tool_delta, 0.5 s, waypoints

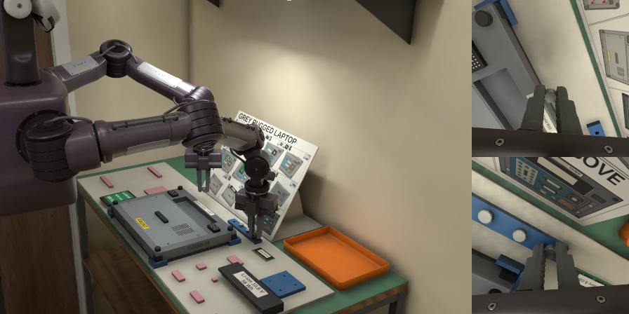R 66 749 1351, 0 100 0, 92 0 -38, 12. L -90 698 1544, 0 100 0, 100 0 4, 12. Base. Camera 1564, 1 36 93, 100 -1 0

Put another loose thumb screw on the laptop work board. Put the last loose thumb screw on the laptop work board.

R499500503499501499511 L500499500499500498488 B500501500
